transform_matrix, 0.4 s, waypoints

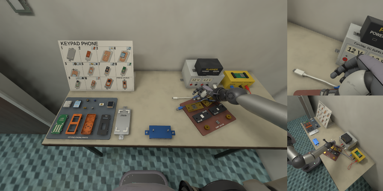R 514 -285 76, 7 51 -86, 99 -14 0, 15, tips 12 20 105, 13 58 105, 6 37 62, -8 33 55. Base. Camera 125 -3 587, 61 0 -79, 0 -100 0
matrix: 0.125 0.990 0.071 0.514 0.847 -0.144 0.512 -0.285 0.517 -0.004 -0.856 0.076; gripper: 0.015; thumb: 0.012 0.020 0.105; index: 0.013 0.058 0.105; middle: 0.006 0.037 0.062; ring: -0.008 0.033 0.055
base: 0.000 0.000 0.000

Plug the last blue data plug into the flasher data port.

matrix: -0.324 0.923 -0.206 0.493 0.783 0.384 0.490 -0.250 0.531 -0.003 -0.847 0.060
